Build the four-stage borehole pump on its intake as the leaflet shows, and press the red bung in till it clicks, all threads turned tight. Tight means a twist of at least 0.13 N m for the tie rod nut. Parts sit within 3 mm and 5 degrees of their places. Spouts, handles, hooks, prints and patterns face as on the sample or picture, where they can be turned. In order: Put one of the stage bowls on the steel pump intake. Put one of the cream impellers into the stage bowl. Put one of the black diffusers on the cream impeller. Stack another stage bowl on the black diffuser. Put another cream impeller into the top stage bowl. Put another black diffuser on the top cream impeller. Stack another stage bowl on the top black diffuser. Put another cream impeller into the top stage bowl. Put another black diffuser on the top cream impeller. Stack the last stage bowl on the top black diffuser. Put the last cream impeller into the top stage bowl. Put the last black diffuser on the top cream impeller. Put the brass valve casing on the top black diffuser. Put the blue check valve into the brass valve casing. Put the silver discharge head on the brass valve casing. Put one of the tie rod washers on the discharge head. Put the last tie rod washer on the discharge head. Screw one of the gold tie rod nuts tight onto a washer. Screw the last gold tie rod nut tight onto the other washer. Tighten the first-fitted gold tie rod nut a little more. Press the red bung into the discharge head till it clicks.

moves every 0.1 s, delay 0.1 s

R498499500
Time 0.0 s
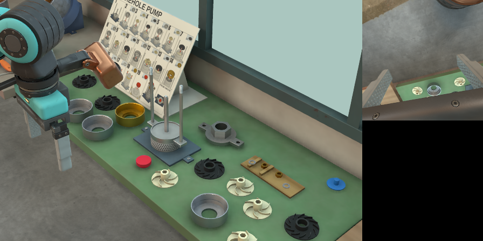C534 R440650444500600500439500580110

R499495501
R500489501
R508493507499500501500
R519505515498500502496
R530521523497500504500
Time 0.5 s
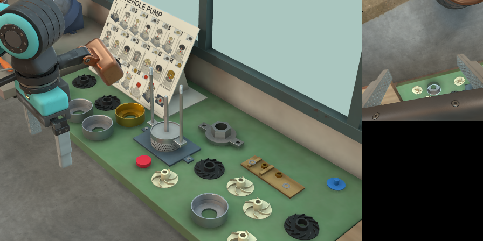C534 R440648444500600500440500580110

R537532528496500505500
R540538530496500505500
R541541531496500505500
R540542531496500505500
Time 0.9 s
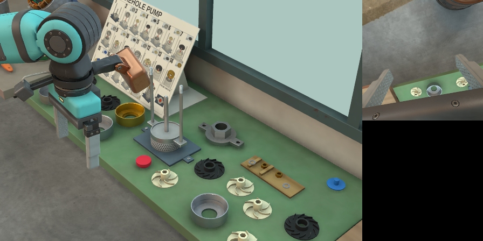C534 R452657452494600496440500580106

R540542531496500505500
R540543531496500505500
R540543531496500505500
R540543530496500505500
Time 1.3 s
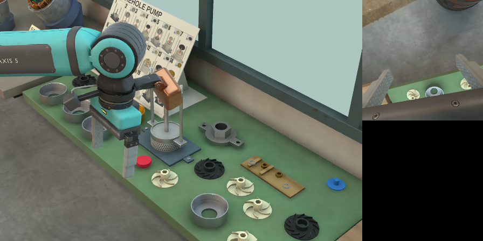C534 R464669461489599491440500580106

R540543530496500505500
R540543530496500505500
R540543530496500505500
R539544530496500505500
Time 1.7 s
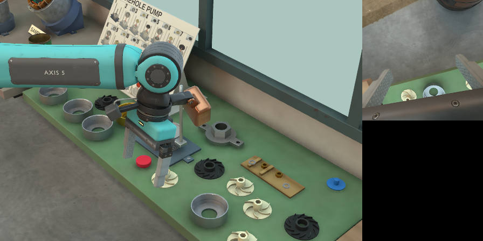C534 R480686473482597486440500580106

R539544530496500505500
R539544530496500505500
R539545529496500506500
R539546529496500506500
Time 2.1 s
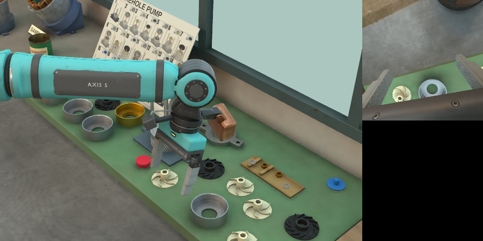C534 R493701483476595481440501580106

R539546529496500505500
R537545528496500505500
R535544527497499505500
R530538523497499504500
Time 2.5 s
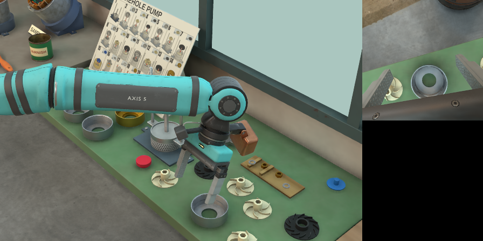C534 R507717492469592477440500580106

R522531518498500503500
R513520510498500502500
hold
R501502502
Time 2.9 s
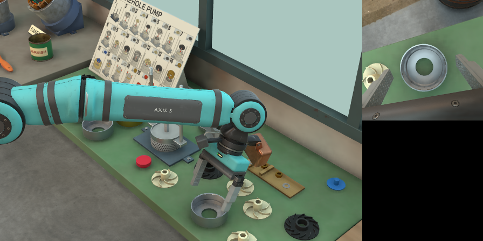C534 R515728499465590474440500580106

hold
hold
R499499500
hold
hold
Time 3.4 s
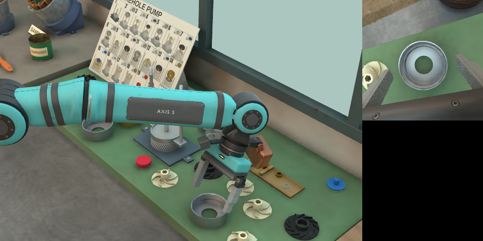C534 R516729499465590473439500580106

R498498500
R498497500
hold
hold
R498498500
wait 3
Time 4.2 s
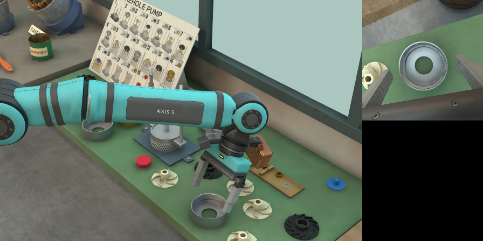C534 R516729499465590473439500580106

hold
hold
R500499500
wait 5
R499498501
hold
hold
hold
R499505500
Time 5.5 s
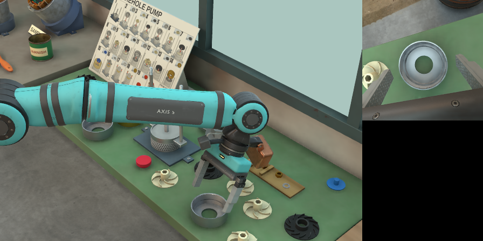C534 R516729499465590473439500580106

R500512500
R500517500
R500518500
R499516500
